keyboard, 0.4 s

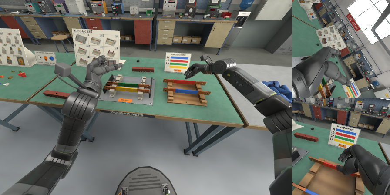R 281 392 563, -49 86 15, 13 -11 99, 16, tips 15 32 125, 21 62 126, 4 63 126, -13 63 122, -28 65 109. L -148 201 388, 62 -8 78, 78 -6 -62, 96, tips 15 12 123, 21 -106 124, 4 -106 125, -13 -107 122, -28 -104 102. Base. Camera 480, 0 74 68, 100 0 0

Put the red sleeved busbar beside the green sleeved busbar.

R> a1 f4 x1
